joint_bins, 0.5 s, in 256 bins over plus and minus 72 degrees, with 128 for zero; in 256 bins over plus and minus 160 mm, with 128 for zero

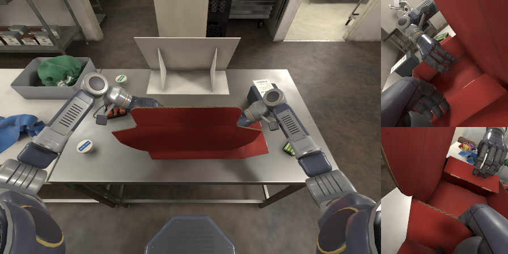R joints 44 44 -63 70 90 -94 -67, 433 -133 21, -30 21 -93, 5 98 21, 0, tips 16 45 121, 21 57 127, 4 55 127, -12 87 122, -28 94 107. L joints 51 56 -73 83 97 -80 -66, 470 132 85, 1 -18 -98, -1 98 -18, 43, tips 15 -17 125, 21 -76 125, 4 -74 125, -13 -77 122, -27 -79 109. Torso joints 514. Base. Head 0 55. Camera 102 0 605, 57 0 -82, 0 -100 0

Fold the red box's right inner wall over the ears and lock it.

128 128 128 128 128 128 128 0 128 128 128 128 128 128 128 128 128 128 128 128 128 128 128 120 132 127 118 130 121 133 93 128 123 128 128 132 128 128 128 128 128 133 128 128 131 128 128 128 128 128 128 128
